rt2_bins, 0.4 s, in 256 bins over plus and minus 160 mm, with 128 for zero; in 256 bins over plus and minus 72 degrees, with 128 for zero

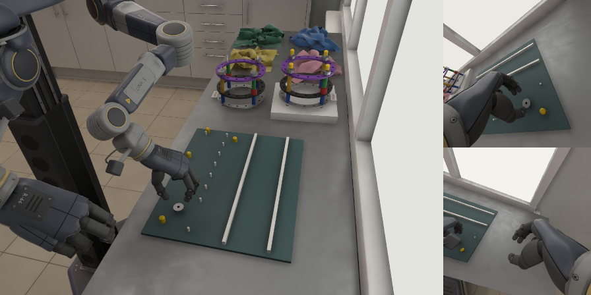R 380 -452 231, 3 34 -94, 100 -9 0, 32, tips 15 23 125, 24 70 126, 7 70 125, -10 40 66, -21 39 60. L 410 -213 66, 0 1 -100, -97 -26 -1, 36, tips 15 -22 124, 24 -72 126, 7 -73 126, -10 -40 66, -22 -39 59. Base. Camera 675 -721 641, -22 76 -62, 97 24 -4

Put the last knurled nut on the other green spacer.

0 128 128 128 128 128 128 170 128 128 128 128 128 128 128 128 128 128 128 128 128 128 128 128 127 123 128 128 128 160 128 128 128 128 128 128 128 128 128 128 128 128 128 128 128 128 128 128
